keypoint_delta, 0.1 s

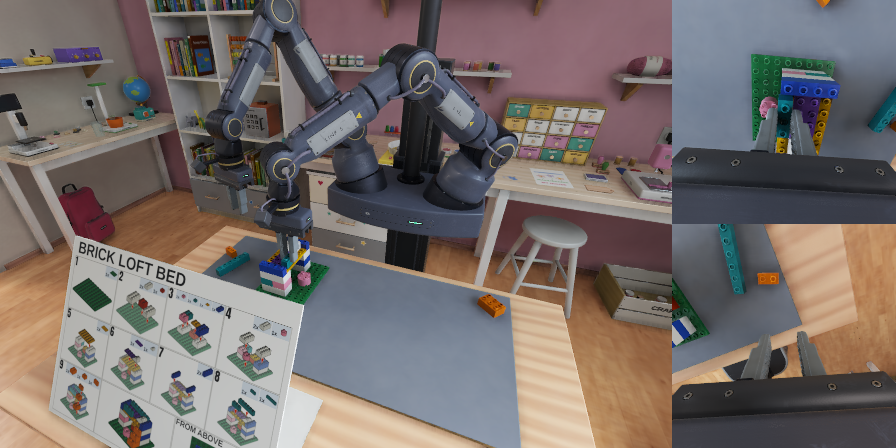R -272 427 811, 0 100 0, -77 0 63, 29. L -110 450 615, 0 100 0, -91 0 41, 14. Base. Camera 557, 0 51 86, 100 0 0

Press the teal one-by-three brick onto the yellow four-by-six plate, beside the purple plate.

L498502499513500494487500505 B500500500
